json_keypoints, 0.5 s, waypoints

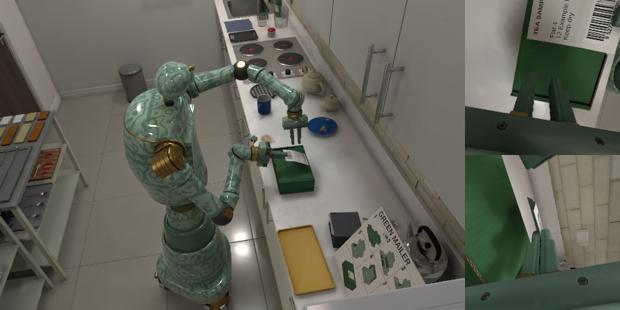R 511 -20 150, 98 4 -21, 21 1 98, 0. L 578 75 144, 3 -28 -96, -100 -4 -2, 18. Base. Camera 335 -1267 1273, -3 75 -66, 100 -3 -8
{"right": {"points": [394.0, -25.5, 174.2, 509.2, -20.4, 139.8, 513.3, -20.2, 159.3]}, "left": {"points": [574.8, 108.3, 259.5, 558.8, 74.5, 143.9, 597.2, 76.0, 144.5]}, "base": [0.0, 0.0, 0.000]}

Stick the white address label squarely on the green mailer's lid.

{"right": {"points": [387.3, -25.1, 130.6, 502.5, -19.9, 96.0, 506.6, -19.7, 115.6]}, "left": {"points": [575.0, 108.7, 259.3, 559.0, 74.8, 143.6, 597.4, 76.3, 144.3]}, "base": [0.1, 0.0, 0.000]}
